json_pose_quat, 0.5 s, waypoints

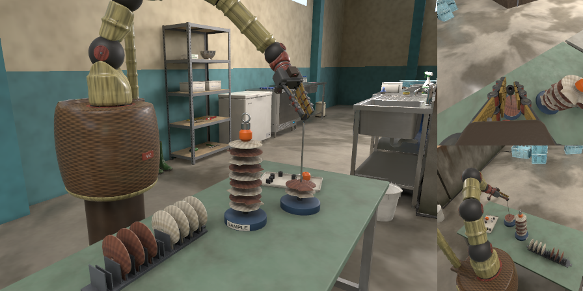R 737 190 349, 54 -46 -71, -64 -76 1, 18. Base. Camera 986 -879 490, -46 85 -24, 88 47 -2
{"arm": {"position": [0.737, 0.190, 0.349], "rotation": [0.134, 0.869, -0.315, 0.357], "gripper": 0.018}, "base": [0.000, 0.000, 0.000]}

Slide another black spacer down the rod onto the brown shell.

{"arm": {"position": [0.736, 0.189, 0.179], "rotation": [0.134, 0.869, -0.315, 0.356], "gripper": 0.009}}
